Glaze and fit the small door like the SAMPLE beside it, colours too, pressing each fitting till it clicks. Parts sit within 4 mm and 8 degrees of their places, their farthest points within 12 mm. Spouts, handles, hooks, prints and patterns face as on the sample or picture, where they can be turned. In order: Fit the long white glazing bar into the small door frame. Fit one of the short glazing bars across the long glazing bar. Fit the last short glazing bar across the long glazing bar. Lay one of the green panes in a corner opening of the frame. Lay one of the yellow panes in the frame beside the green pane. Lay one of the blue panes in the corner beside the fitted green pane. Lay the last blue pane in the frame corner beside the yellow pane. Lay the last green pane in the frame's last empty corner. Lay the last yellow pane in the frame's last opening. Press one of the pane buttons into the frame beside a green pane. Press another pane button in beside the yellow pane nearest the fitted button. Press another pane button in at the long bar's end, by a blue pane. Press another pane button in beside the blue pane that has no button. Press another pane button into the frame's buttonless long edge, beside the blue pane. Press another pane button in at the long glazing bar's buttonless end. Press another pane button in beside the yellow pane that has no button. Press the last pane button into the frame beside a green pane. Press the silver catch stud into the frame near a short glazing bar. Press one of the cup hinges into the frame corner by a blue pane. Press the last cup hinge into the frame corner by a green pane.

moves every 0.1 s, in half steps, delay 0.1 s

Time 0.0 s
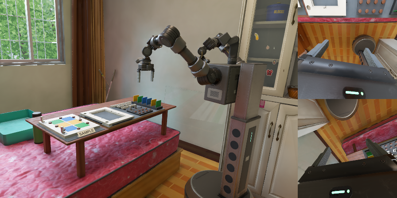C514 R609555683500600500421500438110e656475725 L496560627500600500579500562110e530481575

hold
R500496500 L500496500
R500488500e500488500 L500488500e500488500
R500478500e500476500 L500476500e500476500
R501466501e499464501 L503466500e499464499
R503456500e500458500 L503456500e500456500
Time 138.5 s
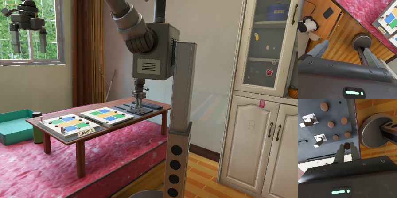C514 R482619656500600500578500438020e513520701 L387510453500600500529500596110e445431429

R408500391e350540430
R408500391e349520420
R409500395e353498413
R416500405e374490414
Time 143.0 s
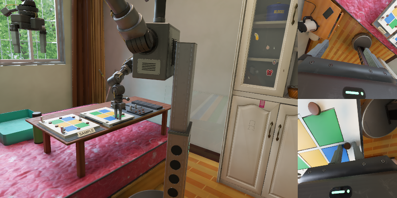C514 R448632617500600500578500438032e465535669 L387510452500600500529500596110e445431429

hold
hold
hold
R501480501
R503462503
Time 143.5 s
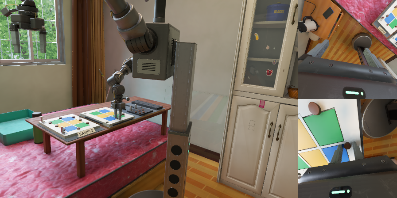C514 R448631617500600500578500438032e465535670 L387510452500600500529500596110e445431429

R509452514
R522460532499500499504
R542476563e546468561
R560490591
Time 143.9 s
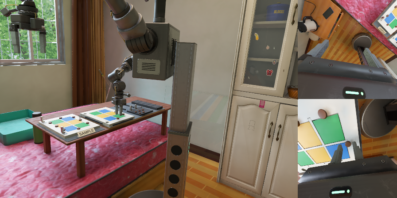C514 R450624620500600500578500438032e466530674 L387510452500600500529500596110e445431429

R573500612
R577500616
R577502616
R575500615
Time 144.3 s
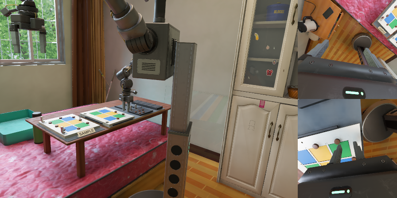C514 R465623643500600499578500438036e491523694 L387510453500600500529500596110e445431429

R577500616e628454554
R577500616
R573500615
R575502615
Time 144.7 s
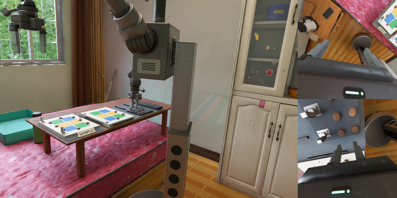C514 R480623665500600499578499438036e516514703 L387510452500600500529500596110e445431429

R567502601
R555508584
R533520552
R516530527
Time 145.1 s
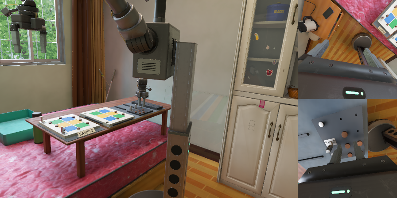C514 R491623683500600499578499438036e529509704 L388510453500600500529500596110e445431429

R506524508
hold
R500502500
hold
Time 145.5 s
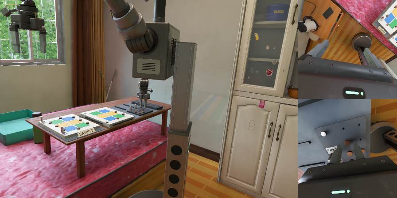C514 R493628686500600499578499438036e530510704 L387510453500600500529500596110e445431429

hold
R500512500
R499522501
R499528501
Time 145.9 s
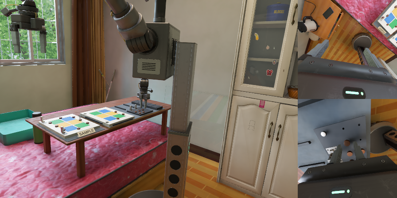C514 R493628686500600499578500438036e529511704 L387510452500600500529500596110e445431429

R497524500
R500516500
hold
hold
